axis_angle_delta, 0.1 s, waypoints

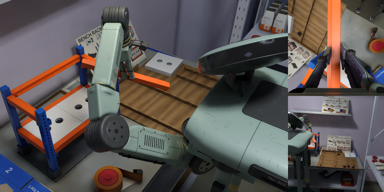R 568 -75 381, 1 -26 -97, -48 85 -23, 22. Base. Camera -3 693 1043, 42 -65 -63, -83 -56 2

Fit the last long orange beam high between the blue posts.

position: 1.9 4.0 -0.2; rotation: -0.12 0.31 0.94 17.2; gripper: 1.2
base: 0.1 0.0 0.0
